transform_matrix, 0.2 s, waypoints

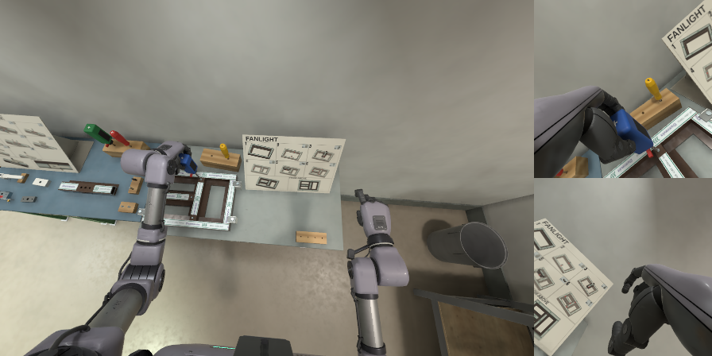R 402 -292 296, 61 -6 -79, 79 14 60, 31, tips 15 14 110, 24 78 111, 5 43 74, -11 40 66, -27 38 60. L 529 352 250, 0 0 -100, -99 11 0, 36, tips 15 -23 124, 23 -73 126, 5 -73 126, -12 -66 122, -32 -67 109. Base. Camera 216 4 944, 36 3 -93, 8 -100 0
right matrix: -0.075 0.788 0.612 0.402 0.989 0.138 -0.056 -0.292 -0.129 0.601 -0.789 0.296; gripper: 0.031; thumb: 0.015 0.014 0.110; index: 0.024 0.078 0.111; middle: 0.005 0.043 0.074; ring: -0.011 0.040 0.066; little: -0.027 0.038 0.060
left matrix: -0.110 -0.994 -0.003 0.529 -0.994 0.110 -0.004 0.352 0.004 0.002 -1.000 0.250; gripper: 0.036; thumb: 0.015 -0.023 0.124; index: 0.023 -0.073 0.126; middle: 0.005 -0.073 0.126; ring: -0.012 -0.066 0.122; little: -0.032 -0.067 0.109
base: 0.000 0.000 0.000

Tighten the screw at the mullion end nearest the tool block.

right matrix: -0.075 0.787 0.612 0.402 0.989 0.138 -0.056 -0.292 -0.129 0.601 -0.789 0.296; ring: -0.011 0.040 0.065; little: -0.027 0.038 0.059
left matrix: -0.110 -0.994 0.007 0.530 -0.994 0.110 -0.010 0.352 0.010 -0.008 -1.000 0.249; gripper: 0.021; thumb: 0.021 -0.063 0.108; index: 0.021 -0.048 0.118; middle: 0.005 -0.056 0.121; ring: -0.013 -0.066 0.122; little: -0.033 -0.067 0.109
